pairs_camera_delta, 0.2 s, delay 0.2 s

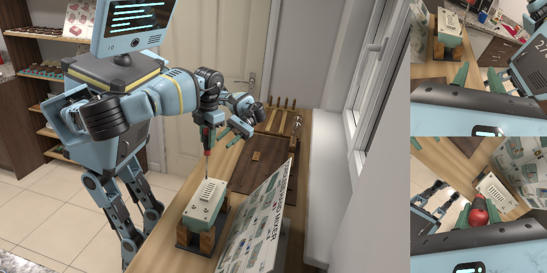R 8 15 911, 0 86 51, 60 41 -69, 33. L 77 21 1121, -71 60 -36, -70 -56 45, 42. Base. Camera 760, 2 -87 -50

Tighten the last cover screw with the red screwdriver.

R: position x=+0 y=-5 z=-2 rotation rx=+0.6 ry=-5.2 rz=-3.1 grip=-33 | L: position x=+0 y=+0 z=+0 rotation rx=+0.0 ry=+0.0 rz=+0.1 | base forward=+0 left=+0 turn_left=+0.0
